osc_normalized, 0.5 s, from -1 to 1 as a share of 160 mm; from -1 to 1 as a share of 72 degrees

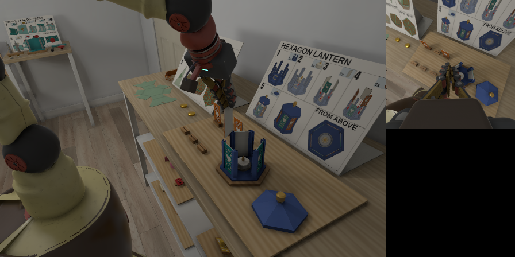R 495 -229 217, 48 22 -85, 40 -92 -1, 1. Camera 131 -685 496, 42 75 -52, 85 -53 -8

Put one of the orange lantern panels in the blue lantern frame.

[-0.010, 0.001, -0.093, 0.005, -0.004, 0.000, 1.00]
